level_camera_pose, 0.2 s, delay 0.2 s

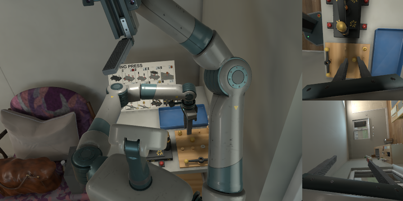R -107 216 422, -15 -8 -98, 22 97 -12, 128. L 112 1143 1050, -1 100 -1, -23 1 97, 36. Base. Camera 2119, -5 66 75, 100 7 0
R473554355485492402522597488128 L528786512499600499477501597036 B500500500

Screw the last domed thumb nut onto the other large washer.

R473554355485491402522597488128 L535801515500600500432500573036
